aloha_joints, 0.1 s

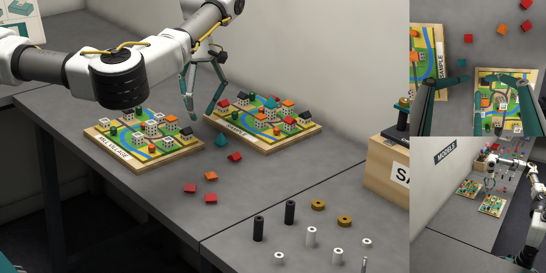R joints 102 72 -86 92 -87 100 49, 516 -406 101, -1 1 -100, -88 47 1, 37, tips 0 -25 199, 21 12 199, -22 13 200. Torso joints 276. Base. Camera -401 -1537 833, 56 67 -48, 77 -63 1
[1.786, 1.254, -1.508, 1.610, -1.524, 1.743, 0.848, 0.21, 0.000, -0.025, 0.199, 0.021, 0.012, 0.199, -0.022, 0.013, 0.200, 0.276, 0.000, 0.000, 0.000]

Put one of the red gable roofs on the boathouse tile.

[1.748, 1.275, -1.512, 1.459, -1.569, 1.707, 0.653, 0.21, 0.000, -0.025, 0.199, 0.021, 0.012, 0.199, -0.022, 0.013, 0.200, 0.276, 0.000, 0.000, 0.000]
